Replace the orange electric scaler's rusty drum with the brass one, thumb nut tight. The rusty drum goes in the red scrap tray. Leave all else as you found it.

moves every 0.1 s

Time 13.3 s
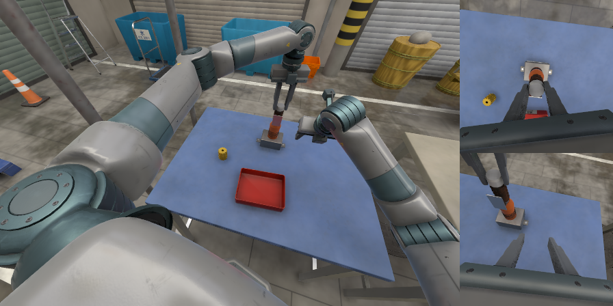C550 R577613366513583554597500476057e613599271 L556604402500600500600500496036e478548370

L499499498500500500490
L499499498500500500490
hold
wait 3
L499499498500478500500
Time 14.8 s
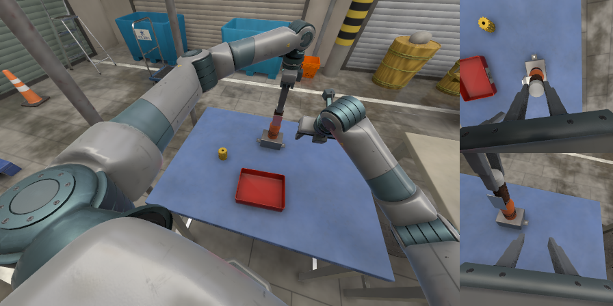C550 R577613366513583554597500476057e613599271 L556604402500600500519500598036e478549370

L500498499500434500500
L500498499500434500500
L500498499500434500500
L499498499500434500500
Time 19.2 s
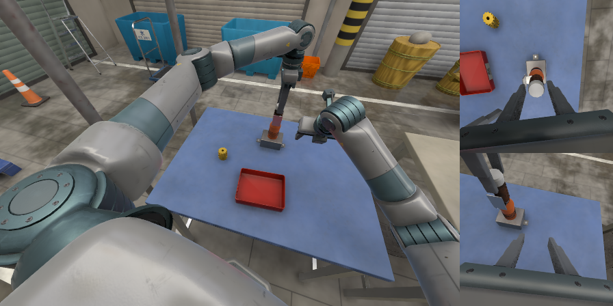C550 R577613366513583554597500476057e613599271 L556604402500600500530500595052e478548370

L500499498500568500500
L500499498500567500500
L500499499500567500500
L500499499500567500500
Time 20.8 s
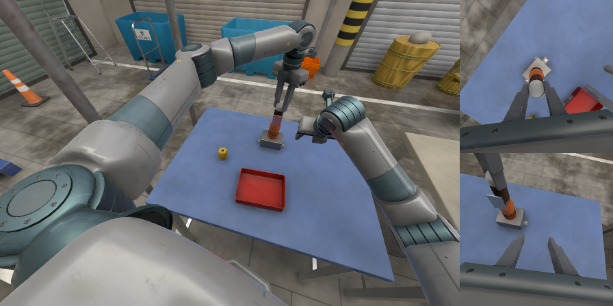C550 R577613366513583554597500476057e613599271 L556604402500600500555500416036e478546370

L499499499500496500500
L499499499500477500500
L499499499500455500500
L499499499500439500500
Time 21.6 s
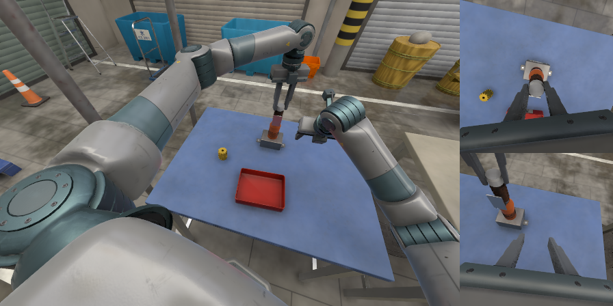C550 R577613366513583554597500476057e613599271 L556604402500600500599500516036e478546370

L499498498500432500500
L499498498500432500500
L500498499500432500500
L500498499500432500500
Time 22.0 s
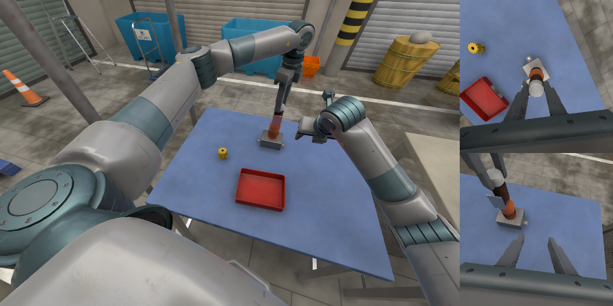C550 R577613366513583554597500476057e613599271 L556603402500600500555500583036e478547370

L500498499500432500500
L499498499500432500500
L499498499500432500500
L499498499500432500500
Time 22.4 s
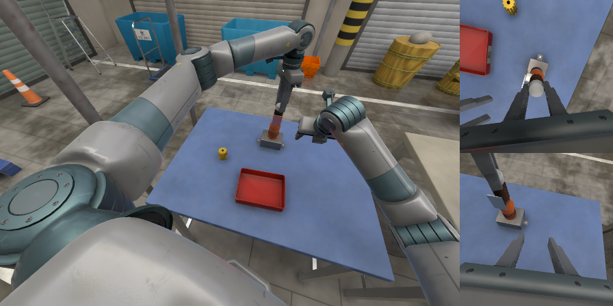C550 R577613366513583554597500476057e613599271 L556603402500600500476500597036e478548370

L499498499500432500500
L500498499500432500500
L500498499500432500500
L500498499500432500500
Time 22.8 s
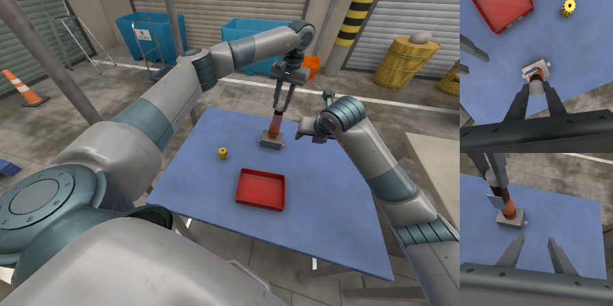C550 R577613366513583554597500476057e613599271 L556603402500600500412500548036e478549370

L499498499500432500500
Re500501500 L499498499500432500500e506508499
L499498499500432500500
L499498499500432500500
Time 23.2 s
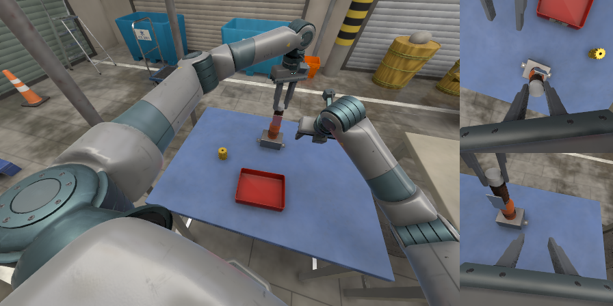C550 R577613366513583554597500476057e613599271 L556603402500600500405500468036e479550370

L499498499500432500500
L499498499500432500500
L499498499500432500500
L499498499500432500500
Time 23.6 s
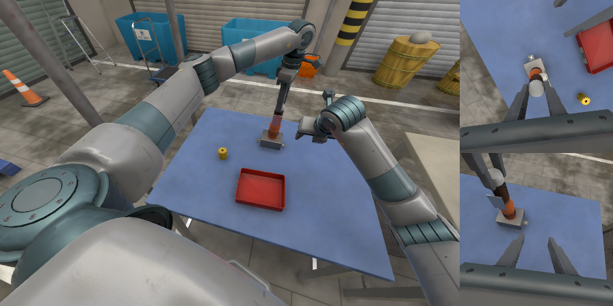C550 R577613366513583554597500476057e613599272 L556603402500600500459500409036e479552369

L499498499500436500500
L499498499500455500500
L499498499500477500500
hold
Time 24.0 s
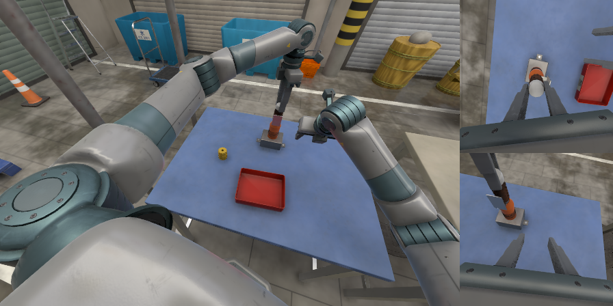C550 R577613366513583554597500476057e613599272 L556603402500600500508500400036e480553369

hold
hold
L499498499500500500516
hold
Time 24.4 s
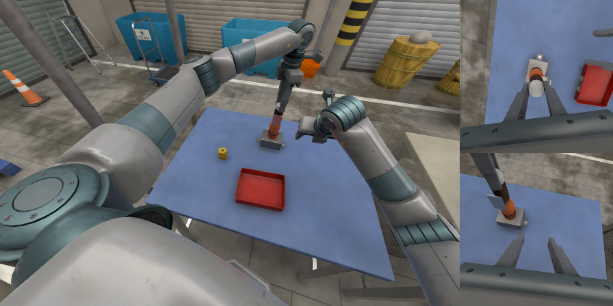C550 R577613366513583554597500476057e613599272 L556603402500600500509500400050e480553369

hold
hold
L501500498500504500500
L501500498500523500500
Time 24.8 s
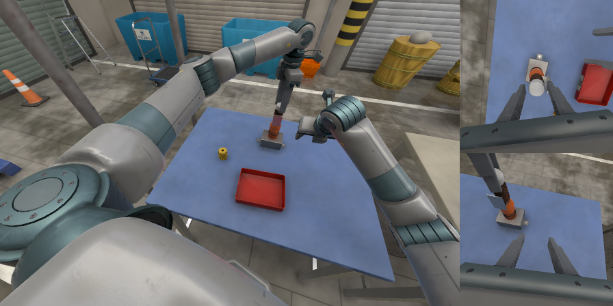C550 R577613366513583554597500476057e613599271 L556603402500600500505500400052e480553369

L500499498500545500500
L500498498500561500500
L500498498500566499500
L500499498500567499500
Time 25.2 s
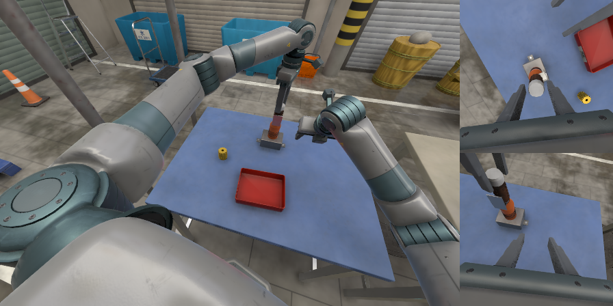C550 R577613366513583554597500476057e613599272 L556603402500600499439499421052e480552369

L499499499501567499500
L499499499501568500500
L500498499501568500500
L500499498500568500500
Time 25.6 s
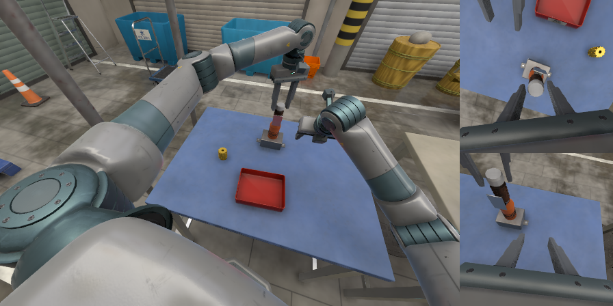C550 R577613366513583554597500476057e613599271 L556603402500600500400500491052e479550370

L500499498500567500500
L500499499500567500500
L500498499500567500500
L500498499500568500500
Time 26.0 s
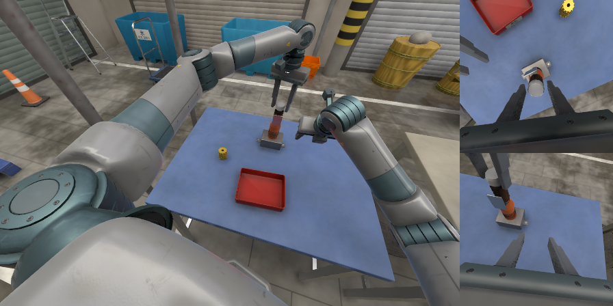C550 R577613366513583554597500476057e613599271 L556603402500600500425500566052e479549370

L500498498500568500500
L500499498500568500500
L500499498500567500500
L500499499500567500500
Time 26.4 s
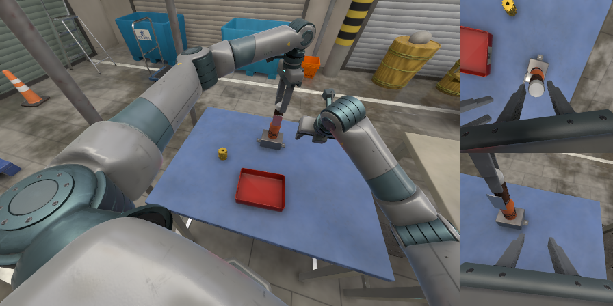C550 R577613366513583554597500476057e613599272 L556603402500600500498500600052e479548370

L500499499500567500500
L499499499500568500500
L499499498500568500500
L499498498500568500500
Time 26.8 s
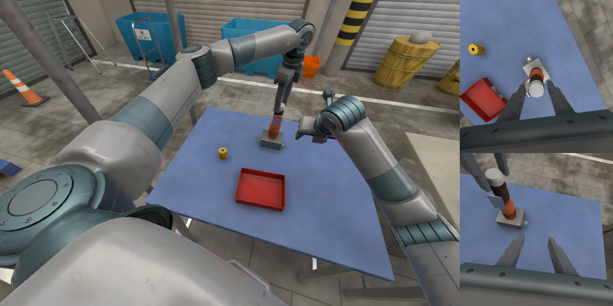C550 R577613366513583554597500476057e613599272 L556603402500600500572500569052e478547370

L500498498500567500500
L500498499500567500500
L500499499500568500500
L500499499500568500500
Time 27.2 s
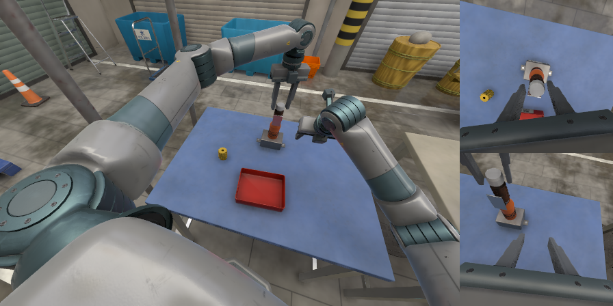C550 R577613366513583554597500476057e613599272 L556603402500600500600500495052e478546370

L500499498500568500500
L500499498500567500500
L500499498500564500500
L500499498500545500500
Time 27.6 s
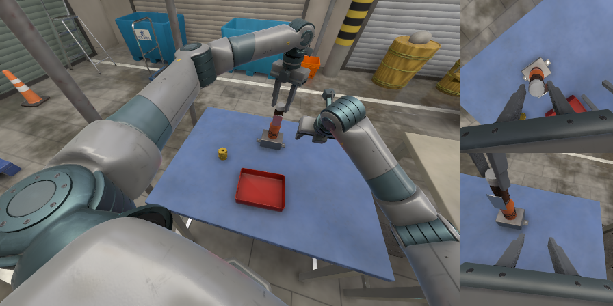C550 R577613366513583554597500476057e613599272 L556603402500600500566500425052e478545370

hold
hold
L500499499500501500460
L500499499500500500460
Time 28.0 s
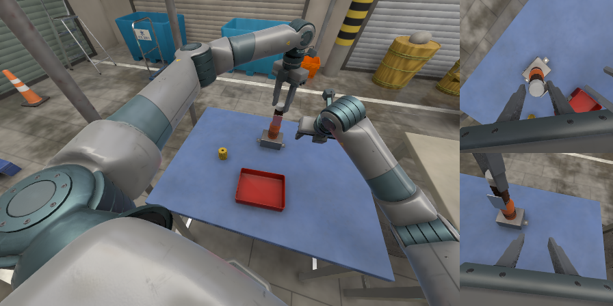C550 R577613366513583554597500476057e613599272 L556603402500600500557500418052e478545370

L500499499500500500460
hold
L500498498501500500460
L499498499501500500490
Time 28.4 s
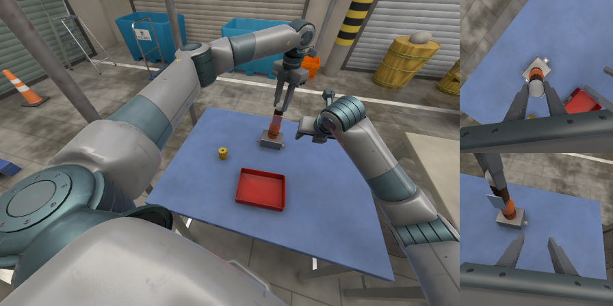C550 R577613366513583554597500476057e613599272 L556603402500600500557500418036e478545370

L499498499500496500490
L499498499501477500490
L500498499501455500500
L500498499500440500500
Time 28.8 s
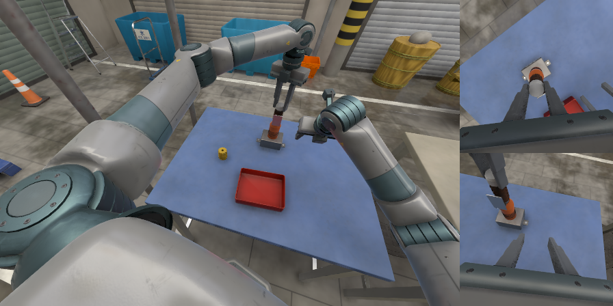C550 R577613366513583554597500476057e613599271 L556603402500600500581500441036e478545370

L500498499500434500500
L499498499500433500500
L499498499500433500500
L499498499500433500500
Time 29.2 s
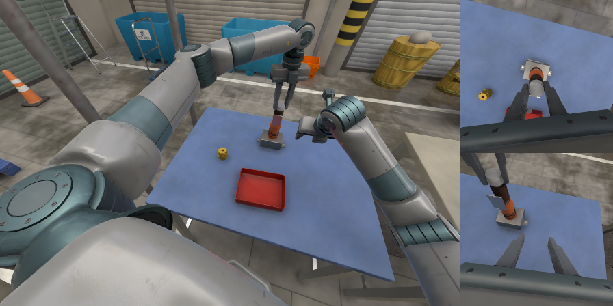C550 R577613366513583554597500476057e613599272 L556603402500600500598500517036e478546370

L499498499500432501500
L499498499500432501500
L499498499500432500500
L499498499500432500500
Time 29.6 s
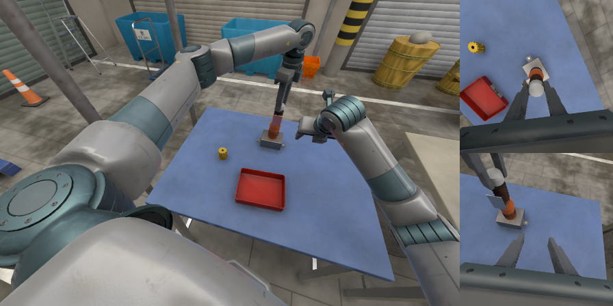C550 R577613366513583554597500476057e613599272 L556603402500600500554500584036e478546370

L499498499500432500500
L499498499500433500500
L499498499500433500500
L499498499500432500500
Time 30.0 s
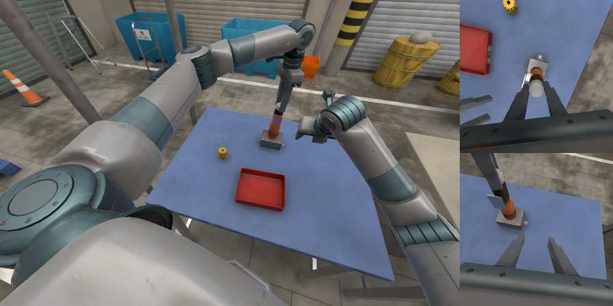C550 R577613366513583554597500476057e613599272 L556603402500600500476500597036e478547370

L499498499500432500500
L499498499500432500500
L499498499500433500500e505507498
L499498499500432500500
